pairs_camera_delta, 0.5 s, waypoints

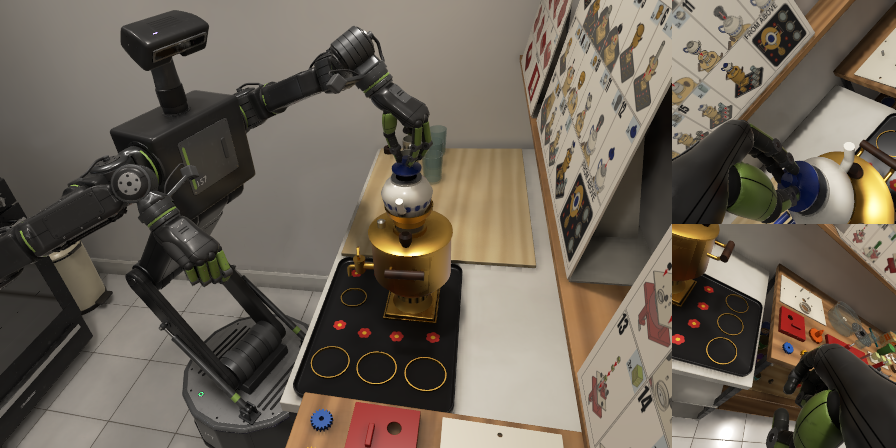R -231 106 909, 12 82 56, 83 23 -51, 8, tips 17 31 106, 18 64 108, 7 43 74, -10 41 66, -22 39 60. L 136 -129 939, 11 82 56, -86 -20 46, 9, tips 15 -34 125, 25 -57 126, 6 -58 125, -10 -43 56, -22 -42 51. Base. Camera 827, -12 -82 -56

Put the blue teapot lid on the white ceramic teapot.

R: position x=+0 y=+1 z=+0 rotation rx=+0.1 ry=+0.0 rz=+0.0 grip=+1 thumb thumb_x=-1 thumb_y=+0 thumb_z=+1 index index_x=+0 index_y=+0 index_z=+0 middle middle_x=+0 middle_y=+0 middle_z=+0 ring ring_x=+0 ring_y=+0 ring_z=+0 little little_x=+0 little_y=+0 little_z=+0 | L: position x=-2 y=+2 z=-1 rotation rx=+0.0 ry=+0.1 rz=+0.0 grip=-9 thumb thumb_x=+2 thumb_y=-13 thumb_z=-4 index index_x=-3 index_y=+11 index_z=-4 middle middle_x=+0 middle_y=+3 middle_z=-1 ring ring_x=+0 ring_y=+0 ring_z=+0 little little_x=+1 little_y=+1 little_z=+0 | base forward=+0 left=+0 turn_left=+0.0
